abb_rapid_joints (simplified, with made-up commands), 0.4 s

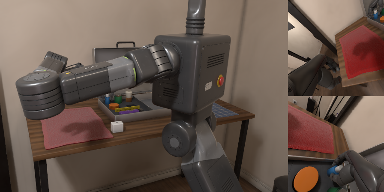R joints 82 32 -107 57 107 -32 -17, 638 -208 65, 0 1 -100, 83 56 1, 22, tips 15 27 125, 23 62 125, 6 66 125, -10 42 56, -22 42 51. L joints 57 74 -59 121 61 -63 37, 437 300 192, 0 -1 -100, -98 21 0, 18, tips 15 -30 124, 23 -63 125, 6 -64 125, -10 -40 66, -21 -39 60. Torso joints 357. Base. Camera -433 856 560, 57 -76 -30, -79 -61 4
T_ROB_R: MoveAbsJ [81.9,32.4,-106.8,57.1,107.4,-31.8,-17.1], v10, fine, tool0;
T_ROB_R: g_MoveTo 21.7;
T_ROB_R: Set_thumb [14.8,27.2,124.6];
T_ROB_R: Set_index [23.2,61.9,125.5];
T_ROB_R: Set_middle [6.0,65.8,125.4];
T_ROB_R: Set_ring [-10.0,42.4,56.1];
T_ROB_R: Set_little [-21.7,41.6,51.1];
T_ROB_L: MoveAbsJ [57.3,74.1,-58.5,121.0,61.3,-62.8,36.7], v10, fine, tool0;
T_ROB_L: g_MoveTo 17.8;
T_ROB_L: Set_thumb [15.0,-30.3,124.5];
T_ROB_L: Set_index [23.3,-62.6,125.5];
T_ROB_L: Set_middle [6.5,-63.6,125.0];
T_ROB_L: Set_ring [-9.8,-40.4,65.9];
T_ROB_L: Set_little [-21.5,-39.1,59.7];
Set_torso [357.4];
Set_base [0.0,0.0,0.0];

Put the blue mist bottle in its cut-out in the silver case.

T_ROB_R: MoveAbsJ [81.8,32.4,-106.7,57.1,107.3,-31.8,-17.1], v10, fine, tool0;
T_ROB_R: g_MoveTo 22.7;
T_ROB_R: Set_thumb [14.9,25.9,124.7];
T_ROB_R: Set_index [23.3,63.0,125.4];
T_ROB_R: Set_middle [6.0,66.8,125.4];
T_ROB_R: Set_ring [-10.1,42.7,56.0];
T_ROB_R: Set_little [-21.2,41.1,51.5];
T_ROB_L: MoveAbsJ [57.3,74.1,-58.5,121.1,61.3,-62.8,36.7], v10, fine, tool0;
T_ROB_L: g_MoveTo 17.9;
T_ROB_L: Set_thumb [15.4,-30.0,124.0];
T_ROB_L: Set_index [23.3,-62.8,125.5];
T_ROB_L: Set_middle [6.5,-63.8,125.1];
T_ROB_L: Set_ring [-9.8,-40.4,66.0];
T_ROB_L: Set_little [-21.3,-39.1,59.8];
Set_base [-0.1,-0.1,0.0];
